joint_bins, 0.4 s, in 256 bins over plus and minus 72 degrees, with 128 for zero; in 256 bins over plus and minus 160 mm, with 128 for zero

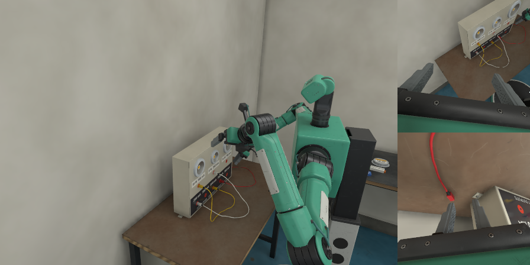R joints 40 85 -77 100 91 -20 -19, 508 -518 71, 52 25 -82, -44 90 0, 32. L joints 14 81 42 123 -60 89 -18, 387 385 616, 56 -54 -63, -81 -54 -25, 110. Torso joints 740. Camera 206 1312 1048, 28 -88 -38, -95 -31 1

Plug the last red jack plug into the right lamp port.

134 117 128 108 156 119 91 74 128 128 128 128 128 128 128 255 128
